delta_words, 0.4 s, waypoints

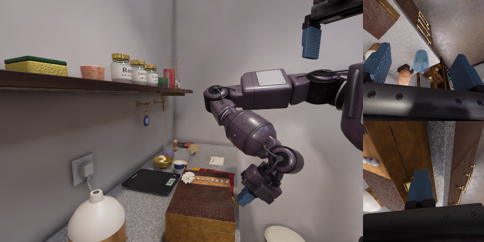R 188 313 482, -54 81 23, 80 58 -17, 0. L 266 -80 290, 0 100 0, 47 0 -88, 94. Camera 390, 0 15 99, 100 -1 0

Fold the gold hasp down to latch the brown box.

R left 12 down 10 away 3 tipright 1 open 1 L right 0
